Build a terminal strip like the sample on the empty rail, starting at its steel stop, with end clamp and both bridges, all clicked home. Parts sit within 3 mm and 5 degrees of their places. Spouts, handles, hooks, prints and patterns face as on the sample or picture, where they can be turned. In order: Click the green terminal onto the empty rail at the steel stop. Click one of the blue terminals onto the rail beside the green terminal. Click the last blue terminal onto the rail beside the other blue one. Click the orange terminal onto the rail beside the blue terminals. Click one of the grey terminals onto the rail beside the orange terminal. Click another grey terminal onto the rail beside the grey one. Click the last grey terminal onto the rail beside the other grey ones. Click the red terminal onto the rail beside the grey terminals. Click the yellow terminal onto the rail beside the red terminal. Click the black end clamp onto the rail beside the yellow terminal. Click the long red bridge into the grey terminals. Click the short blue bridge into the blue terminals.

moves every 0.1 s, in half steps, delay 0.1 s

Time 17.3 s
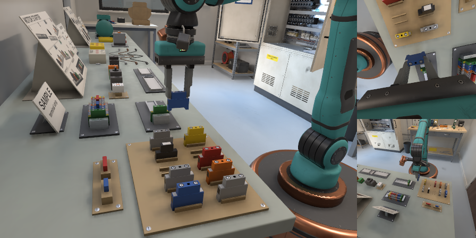C526 R500556397501600500404501471037

R435504608
R451512583
R468518555
R485514527
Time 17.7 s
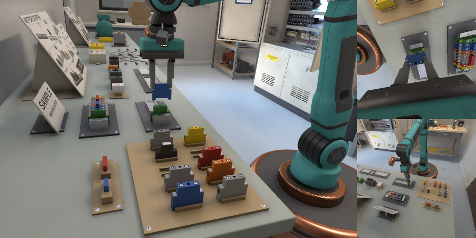C526 R490558415501600500404501471037

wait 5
R502498499
hold
hold
R502510499
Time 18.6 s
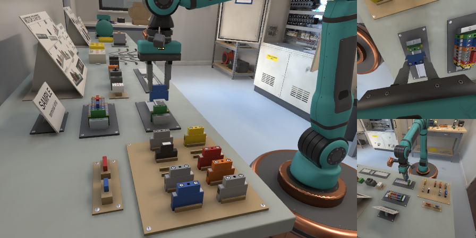C526 R488559417500600500404500471037

R502526499
R503548497
R503558497
R503556497
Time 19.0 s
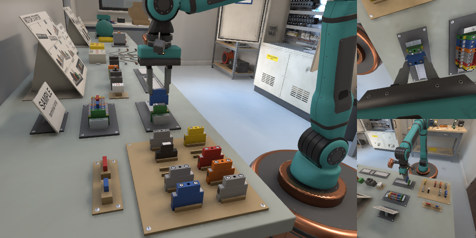C526 R488564417500600500404500471037

R502542499
R504534499
R504528501
R502526501
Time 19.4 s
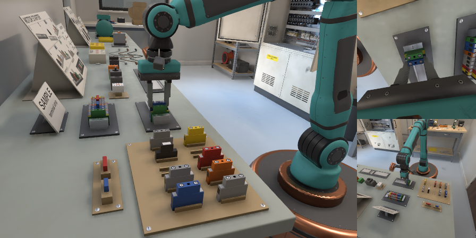C526 R489573416500600500404500471037

R502528501
R502530501
hold
R502518501
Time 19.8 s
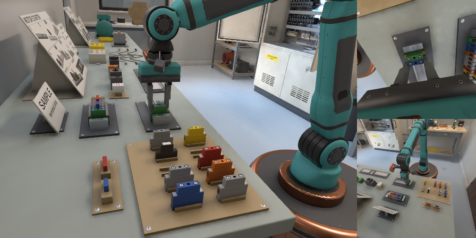C526 R489574416500600500404500471037

R502506501
R502498501
R502492501
R502490501
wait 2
R502494501500500500513
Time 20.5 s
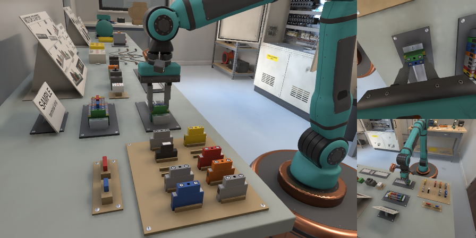C526 R489574416500600500404500471037

hold
R502484501
R503470497
R508452480
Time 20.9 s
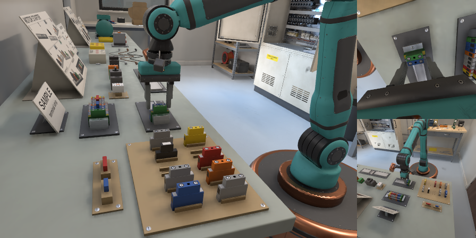C526 R489573416500600500404500471050

R512444455
R520458420
R524478394
R528494379
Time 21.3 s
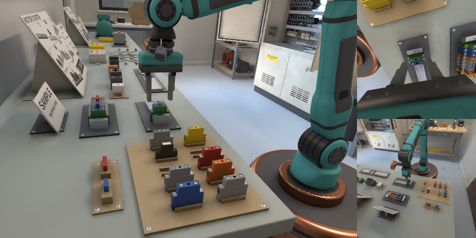C526 R490565410500600500404500471050

R530498375
R530498373
R530496373
R529498375
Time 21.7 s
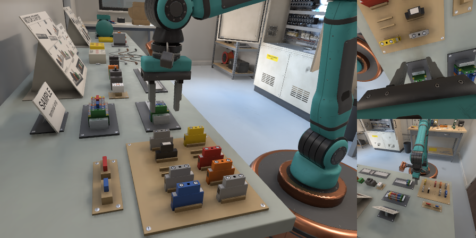C526 R495564387500600500404500471050

R529500375
R529498375
R529496375
R529498375
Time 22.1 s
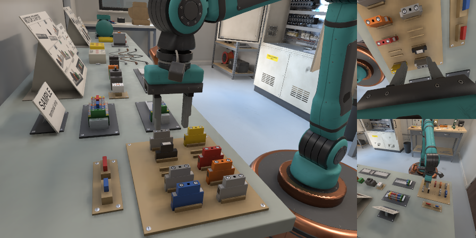C526 R500564365500600501404500471050

R529498375
R528500379
R526504387
R519512416
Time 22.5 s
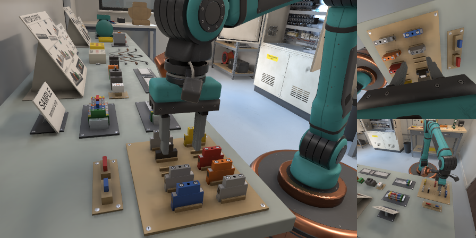C526 R505564342500600501404500471050

R512518447
R506514479
hold
hold
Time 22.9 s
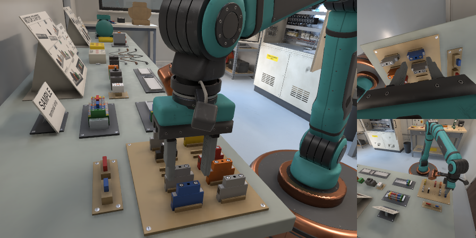C526 R507567330500600500404500471050

hold
R501498502
hold
R501498504
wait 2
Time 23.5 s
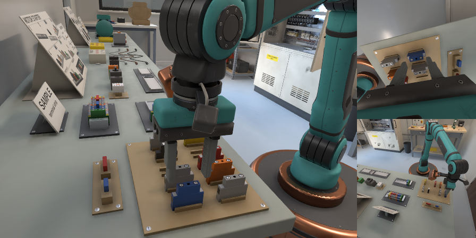C526 R508568330500600500404500471050

hold
R499508502
R499520502
R499530502
R501530502
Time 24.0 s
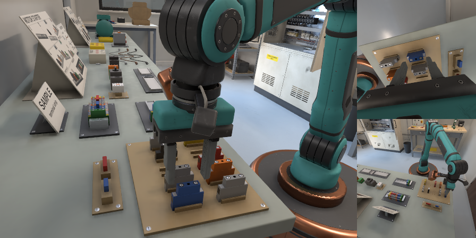C526 R507569330500600500404500471050

R501520502
hold
hold
hold
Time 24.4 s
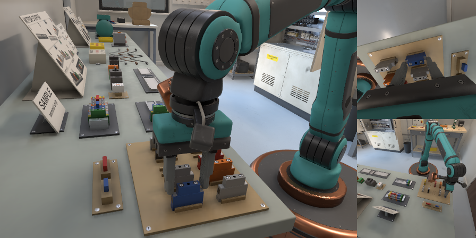C526 R507574330500600500404500471050

R499498502500500500460
R499498502500500500460
R501498502500500500462
R501498502
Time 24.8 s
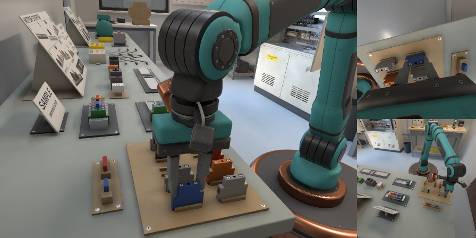C526 R507574330500600500404500471037

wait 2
R501480502
R501458504
R497424516
R494404534
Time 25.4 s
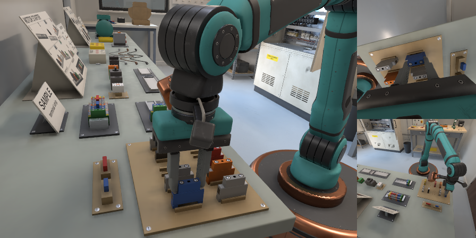C526 R507571330500600500404500471037

R487414569
R479444602
R472474625
R471488634
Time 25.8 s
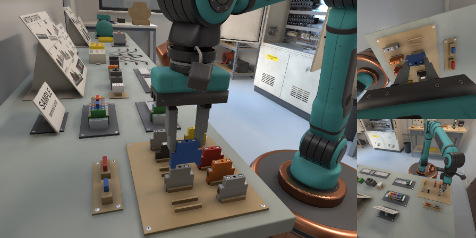C526 R505557340500600500404500471037

R471494635
R473498636
R472498636
R473498634
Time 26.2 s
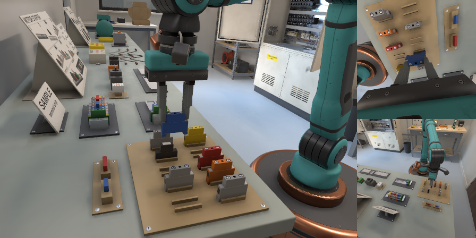C526 R500556364500600499404500471037

R471496633
R471498635
R471498635
R473498634
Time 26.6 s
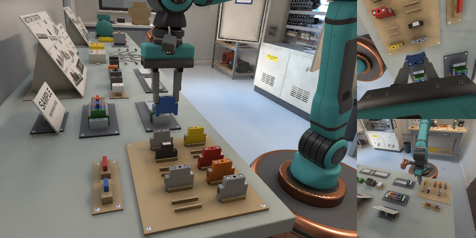C526 R494556388500600499404500471037

R474500632
R474502624
R480510597
R487516561
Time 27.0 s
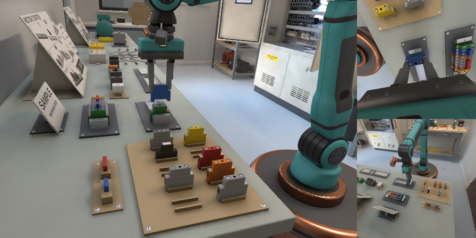C526 R489557412500600499404500471037

R496514528
R499506510
hold
hold
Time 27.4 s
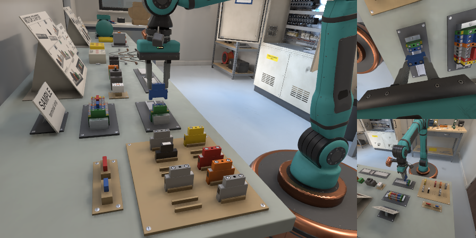C526 R487559420500600500404500471037

R502498499
hold
hold
R503496497
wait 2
R502498499
